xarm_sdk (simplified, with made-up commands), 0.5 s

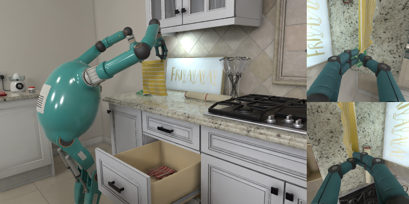R 531 -304 1220, 37 13 -92, 93 3 38, 0, tips 0 -2 144, 12 -5 144, -12 5 147. L 527 -42 1203, 37 -15 -92, -93 -1 -37, 0, tips 0 9 146, 12 -6 147, -12 -5 147. Base. Camera -569 -1666 1242, 58 79 -19, 80 -60 -3
right.set_servo_cartesian([531.3, -304.2, 1219.9, 157.8, -6.4, 94.3])
right.set_gripper_position(0)
right.move_thumb(0.0, -1.9, 144.3)
right.move_index(11.5, -4.6, 143.5)
right.move_middle(-11.5, 5.0, 146.9)
left.set_servo_cartesian([527.3, -41.9, 1203.3, -158.0, -8.0, -92.8])
left.set_gripper_position(0)
left.move_thumb(0.0, 9.4, 146.0)
left.move_index(11.5, -5.8, 147.3)
left.move_middle(-11.5, -5.1, 146.7)
base.move(0.0, 0.0, 0.0)

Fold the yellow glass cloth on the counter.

right.set_servo_cartesian([532.0, -304.5, 1220.0, 157.8, -6.4, 94.2])
right.set_gripper_position(1)
right.move_thumb(0.0, 22.1, 128.3)
right.move_index(11.5, -18.9, 134.9)
right.move_middle(-11.5, -17.3, 134.7)
left.set_servo_cartesian([528.2, -42.5, 1203.3, -157.7, -7.9, -92.8])
left.set_gripper_position(3)
left.move_thumb(0.0, -19.4, 128.5)
left.move_index(11.5, 17.2, 134.2)
left.move_middle(-11.5, 16.2, 134.8)
base.move(-0.1, -0.1, 0.0)
